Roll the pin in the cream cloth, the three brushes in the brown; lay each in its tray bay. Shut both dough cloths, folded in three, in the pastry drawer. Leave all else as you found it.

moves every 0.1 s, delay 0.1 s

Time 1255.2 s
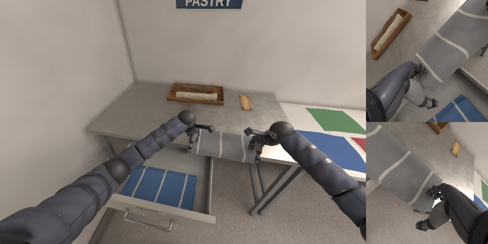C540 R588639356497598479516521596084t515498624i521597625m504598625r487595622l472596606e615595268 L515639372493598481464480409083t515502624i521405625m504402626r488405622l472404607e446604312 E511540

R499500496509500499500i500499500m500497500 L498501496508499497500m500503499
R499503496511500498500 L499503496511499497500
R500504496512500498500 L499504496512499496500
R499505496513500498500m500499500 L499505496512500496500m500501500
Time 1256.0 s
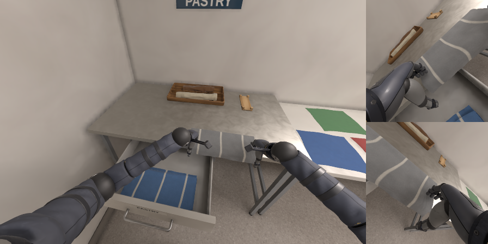C540 R587641355502599511517489598082t515498624i521595625m504595625r487596622l472596606e620601254 L514642370503599511465512407082t515502624i521405625m504404625r488405622l472404606e435614302 E511540

R500506499513499498500 L500505499512499496500
R500506499512499498500 L500506499512499496500
R500506499512500498500 L500506499512499496500
R499506499512500499500 L500506500512500496500
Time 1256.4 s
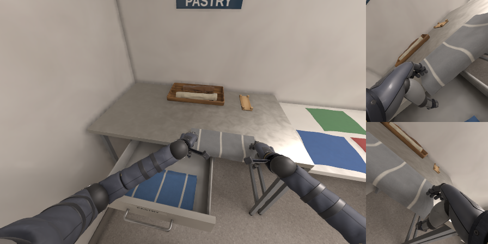C540 R588644355505595530515470594082t515498624i521595625m504595625r487596622l472596606e620605246 L514644370509595529468530410082t515502624i521405625m504405625r488405622l472404606e432619296 E511540

R499506500513500498500 L499506500512500496500e495508486
R500506500513500498500 L499507500511499496500
R500507500512500498500 L500507500511499495500
R501507501512500498500e486517486 L500506501512499495500
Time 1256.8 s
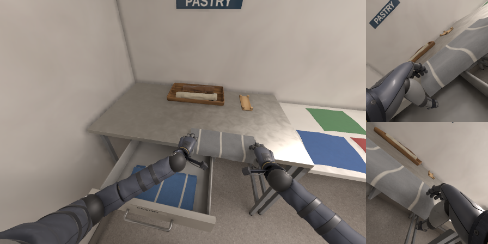C540 R587646356507588548514452587082t515498624i521595625m504595625r487596622l472596606e616612239 L514647371515588545471548417082t515502624i521405625m504405625r488405622l472404606e429623289 E511540

R501507502513500498500e482519486 L500507502512499496500
R500507503513500498500 L500507503512499496500
R500506503513500498500 L501506503512499496500
R501505503512500498500 L500505503512499496500
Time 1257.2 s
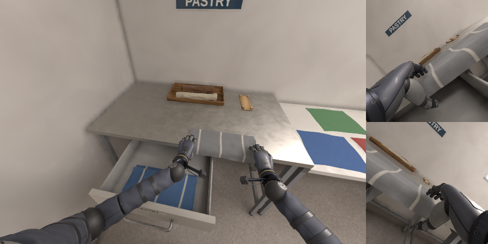C540 R588649357509577563512436576082t515498624i521595625m504595625r487596622l472596606e608620233 L515649372520577561476564427082t515502624i521405625m504405625r488405622l472404606e431628281 E511540

R501504504510500498500 L501504504510500497500
R501503505507500498500 L501503506507500498500
R502502507504500499500 L501501508
R502500509 L502500509
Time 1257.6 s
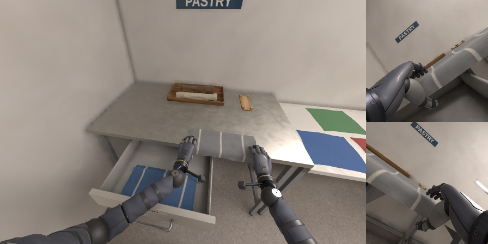C540 R588650359511566574510425566082t515498624i521595625m504595625r487596622l472596606e594629229 L515651375523566571479575437082t515502624i521405625m504405625r488405622l472404606e436631275 E511540

R502499509 L502499508501500500500
R502500506 L501499506
R501500503 L500500503
R500499501
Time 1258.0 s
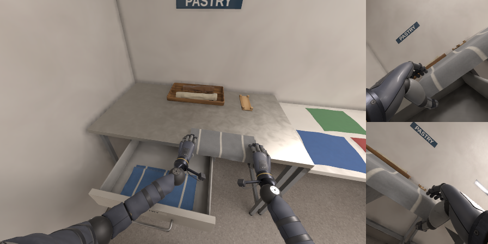C540 R589650363511565575510424565082t515498624i521595625m504595625r487596622l472596606e592630232 L516651378523565572479576438082t515502624i521405625m504405625r488405622l472404606e437631277 E511540

hold
hold
R500499500501500499500t500505500i500496500m500496500r500496500l500494503 L501499499501500499500t500496500i500506500m500505500r500504500l500506503
R500497500502500499500t500506500i500495500m500495500r500495500 L501498499502500499500t500495500i500507500r500505500
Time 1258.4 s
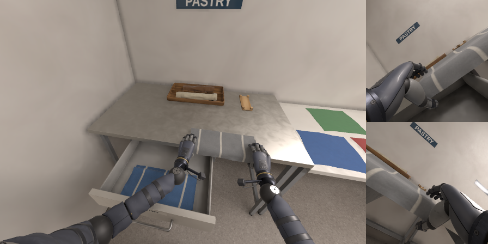C540 R589650363511565575510424564082t515498624i521595625m504595625r487596622l472596607e592630232 L516650378523565572480576438082t515502624i521405625m504405625r488405622l472404606e438631277 E511540

R499496499504500499500i500495500m500495500r500495500 L500497499503500499500t500495500i500506500m500505500r500505500
R499497498505500499500t500505500i500495500m500495500r500495500e477509496 L500496499504499499500t500495500m500504500r500504500
R499501498504501499500t500508501m500498500r500494500l501497500e499501498 L500497499505499498500i500504500m500502500r500507500l500505500
R500499499505501499500t500502500i500498500m500498500r500498500l501500500e521492501 L500498499505500498500t500489500i500508500m500503500r500507500l500506500
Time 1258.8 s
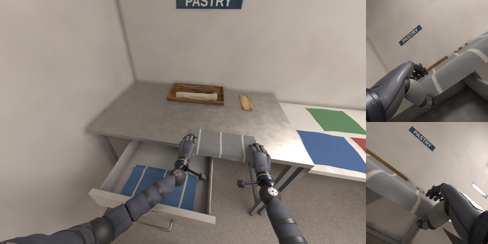C540 R589649363512561579509420560068t515505624i521588625m504589625r487589621l472590609e585633231 L516649378524561576482579442069t515495624i521412625m504411625r488411622l472410609e438631276 E511540

R501498499505500499500l501500500 L500499498505500498500t500499500i500500501m500501500r499500500l500499500
R500499498505499499500l500501500 L500499498505500498500i500497500r500497500l501498500
R499499498504500500500 L499499499i500496500
R499497499503500500500 L499498500502500499500l500499500
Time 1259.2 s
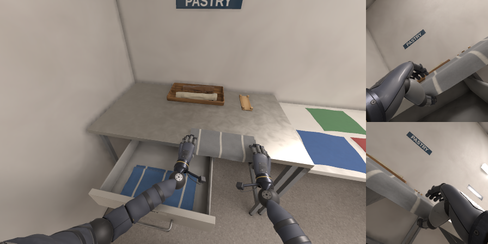C540 R589648362513555583508416554066t515506624i521587625m504588625r487588621l473590609e592630231 L516648377525555580484584448064t515493624i521413625m504412625r488413622l473412609e438631276 E511540

R500495500 L500495500l500499500
R501493500 L500493500l500498500
R500492500 L500492499
R499492499 L500493499
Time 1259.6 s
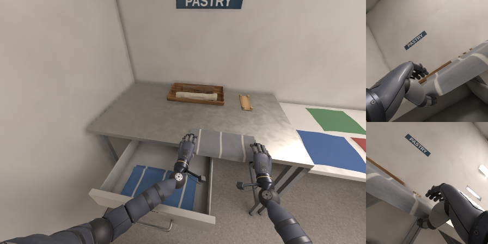C540 R589646362513553584508415552066t515506624i521587625m504588625r487588621l473590609e593630231 L516646377526553581485585449066t515494624i521413625m504412625r488412622l473410609e438631276 E511540

R499493499 L500493500
R500493499e493503498 L500493500
R500494500 L500493499
R500493499 L499493499
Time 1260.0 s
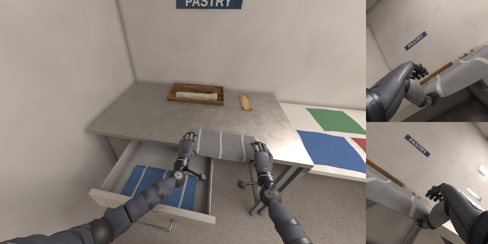C540 R589643362513553584508415553066t515506624i521587625m504588625r487588621l473590609e591631230 L516643377526553581484585449066t515494624i521413625m504412625r488412622l473411609e437631275 E511540

R500494499 L499495499
R500496500 L500496499
hold
hold
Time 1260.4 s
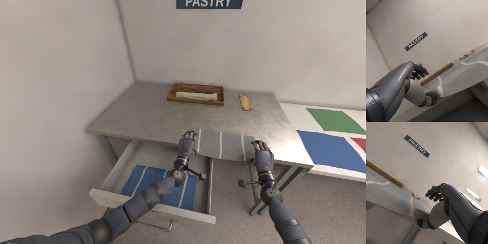C540 R589641362513553584508415552066t515506624i521587625m504588625r487588621l473590609e589632230 L516641377526553581484585449066t515494624i521413625m504412625r488412622l473411609e437632275 E511540

hold
hold
R499500498501500500500t500509500i500492500m500492500r500491500l500491500 L499500499502500500500t500492500i500509500m500508500r500508500l500507500
R499500497502500500500t500513500i500488500m500488500r500488500l500488500 L499500498503500500500t500488500i500512500m500512500r500512500l500510500
R499500496504500499500i500489500m500488500r500489500l500490500 L499500496504500499500t500489500i500511500m500512500r500511500l499510500
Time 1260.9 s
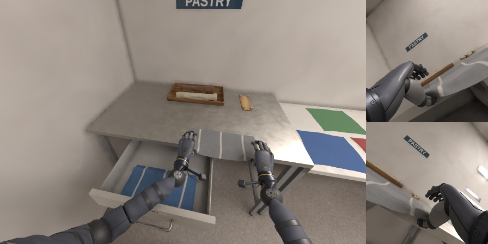C540 R589641361513552584508415552058t515510624i521583625m504584626r487583622l473584610e589631229 L516641377526552582484585451058t515490625i521418625m504417625r488417622l473416610e437632275 E511540

R499499494505500499500t501507500i500497500m500498500r500496500l500497500 L499499495505500498500i500503500m500501500r500505500
R499498494505500499500t501500500i500498500m500497500r500498500l500499500 L499499494505500499500t500499500i500502500m500502500r500502500l500501500
R499499494505500499500t500504499i500496499m500497499r500494500l500494500 L499498494505501499500t500497500i500503500r500505500l500505500
R499499495506500499500t501513498i500490499m500493499 L498499495505500498500t501487497i500509498m500506499r500506500l500506500
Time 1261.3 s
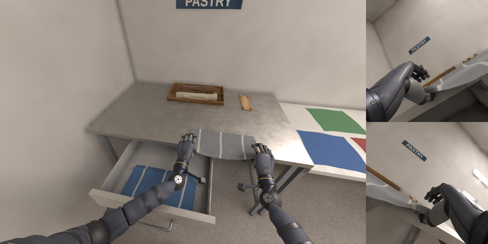C540 R588640359514546588507411545042t516518624i521576625m504576626r487575622l473577609e594630228 L515640374527546585486589457043t515482625i521425625m504423625r488425622l472422610e436632274 E511540

R499499495506500500500t500503500i500498500m500499500r500497500l500497500 L498499496505500498500t500497500i500502500m500501500r500503500l500503500
R498499495505500500500t499497501i500503501r500504500l500504500 L499499495506500499500t500502500i500497500r500497500l500497500
R498499495505500499500t499493501 L499499495506500499500i500495501
R499499496504500499500 L500499496504500499500
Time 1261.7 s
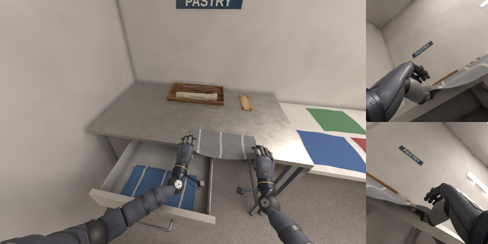C540 R587639357514538591506408538036t515522624i521573625m504573625r487573622l473575609e597628228 L515639372528538588488593464037t515478624i521427625m504426625r488427622l472425610e434631275 E511540

R500499498503500499500m500501500 L500499497503500499500
R500499499 Lt500501500
hold
hold
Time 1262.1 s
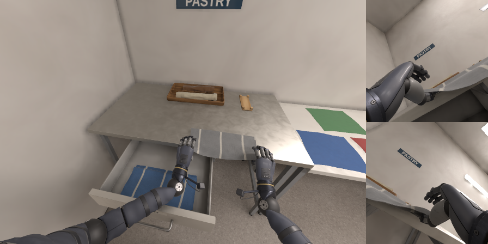C540 R587639356515534593505406534040t515520624i521574626m504574625r487575622l472577609e598627228 L515639371528534590489594468040t515480624i521426625m504425625r488425622l472423610e434631275 E511540

hold
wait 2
R500505500t500505500i500494500m500495500r500495500l500496500 L499504500t500495500i500505500m500504500r500505500l500504500
R500509501 L499508500
R500508502t500505500i500493500m500495500r500495500l500496500 L500508502i500505500m500504500r500505500
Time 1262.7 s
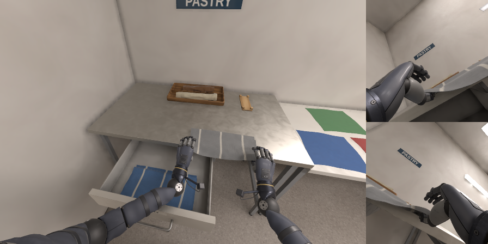C540 R588640356515535593505406534035t515522624i521571626m504572625r487573622l472575609e598627228 L515640371528534590489594468036t515479624i521428625m504427625r488428622l472425610e434631275 E511540

R500507503t500504500i500494500m500495500r500495500l500495500 L501507503t500497500i500505500m500504500r500505500l500505500
R501506503t500504500i500494500m500495500r500495500 L501505503t500497500i500505500m500504500r500505500
R501504502t500504500i500493500m500495500r500495500l500495500 L500504502t500497500i500505500m500504500r500505500l501505500
R500503501t500504500i500493500m500495500r500495500l500495500 L500502501t500497500i500505500m500504500r500505500l501506500
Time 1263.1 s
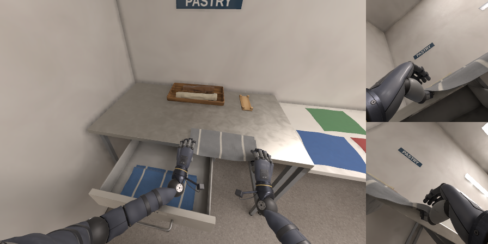C540 R588643357515534593505406534023t515527624i521564626m504566625r487566622l472569609e598627230 L515643373528534590489594468026t515474624i521434625m504432625r488434622l472431610e435631276 E511540

Rt500504500i500493500m500495500r500495500l500495500 L500502500t500496500i500505500m500504500r500505500l500506500
R500502499t500504500i500493499m500495500r500495500l500494500 L500502499t500496500i500505500m500504500r500505500l500506500
Rt500504500i500493499m500495500r500495500l500494500 L500502499t500496500i500505500m500504500r500505500l500506500
R500502499t500504500i500494500m500495500r500495500l500494500 L500503499t500496500i500505500m500504500r500505500l500506500
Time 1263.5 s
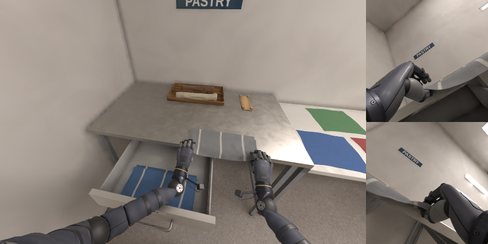C540 R588644357515535593505406534011t515532624i521555625m504559625r487560622l472563609e598627231 L515644373528534590489594468016t515470624i521440626m504437625r488440622l472438610e435631277 E511540

R499502499t500505500i500495500m500495500r500495500l500494500 L500504498t500496500i500506500m500504500r500505500l500506499
Rt500505500i500494499m500495500r500495500l500494500 L500505498t500496500i500506500m500505500r500505500l500506499
R500501500t500506500i500494498m500494500r500495500l501494500 Lt500496500i500506499m500505500r500505500l500506500
Rt500507500m500494500r500495500l501494500 L500506498t500496500i500506499m500505500r500505500l500505500
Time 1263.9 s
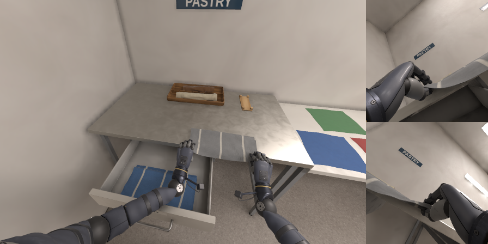C540 R588645357515534593505406534003t515535625i521552626m504553626r487554622l472555610e598627231 L515643373528533590490594469006t515466624i521447626m504443625r488446622l472446609e435631277 E511540

Rt500506499m500494499r500494500l501495500 Lt500495500i500505499m500505500r500506500l501505500
Rt501511497i499493498m500496498 Lt500495500m500505500
Rt502523492i498486495m501493496 Lt500493500m500505500
Rt504533485i497481491m501490494 Lt500497499m500506500
